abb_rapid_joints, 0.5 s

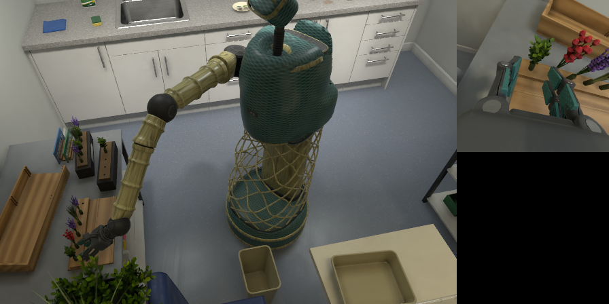R joints 102 -8 11 54 95 41 -69, 1087 -129 98, 61 -46 -65, -60 -80 0, 53. Torso joints 679. Base. Camera 1156 790 1463, -47 -47 -74, -69 72 -2
MoveAbsJ [102.1,-8.3,11.3,54.3,94.8,41.3,-69.4], vmax, fine, tool0;
g_MoveTo 52.7;
Set_torso [678.7];
Set_base [0.0,0.0,0.0];

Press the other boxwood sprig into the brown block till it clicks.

MoveAbsJ [97.9,-6.4,12.5,46.8,95.7,40.9,-75.3], vmax, fine, tool0;
